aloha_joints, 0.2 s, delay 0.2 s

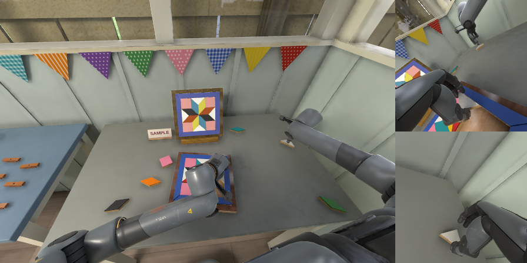R joints 2 73 -17 83 38 -57 72, 507 -663 51, -1 1 -100, 53 -85 -1, 45, tips 17 16 124, 26 78 125, 6 77 125, -13 40 67. L joints 37 13 -75 106 3 -61 48, 414 -214 72, 16 -16 -97, -64 74 -22, 35, tips 16 -20 123, 26 -73 124, 6 -72 125, -13 -41 61. Torso joints 705. Base. Camera 129 -26 623, 69 -22 -69, -30 -95 0
[0.639, 0.230, -1.306, 1.844, 0.046, -1.067, 0.831, 0.37, 0.016, -0.020, 0.123, 0.026, -0.073, 0.124, 0.006, -0.072, 0.125, -0.013, -0.041, 0.061, 0.037, 1.273, -0.297, 1.443, 0.664, -0.997, 1.255, 0.47, 0.017, 0.016, 0.124, 0.026, 0.078, 0.125, 0.006, 0.077, 0.125, -0.013, 0.040, 0.067, 0.705, 0.000, 0.000, 0.000]

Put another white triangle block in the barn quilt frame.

[0.639, 0.229, -1.306, 1.843, 0.046, -1.067, 0.831, 0.21, 0.017, -0.024, 0.123, 0.026, -0.071, 0.124, 0.006, -0.070, 0.124, -0.013, -0.041, 0.061, 0.043, 1.258, -0.310, 1.428, 0.644, -0.985, 1.258, 0.47, 0.017, 0.016, 0.124, 0.027, 0.078, 0.125, 0.006, 0.077, 0.124, -0.013, 0.040, 0.066, 0.705, 0.000, 0.000, 0.000]
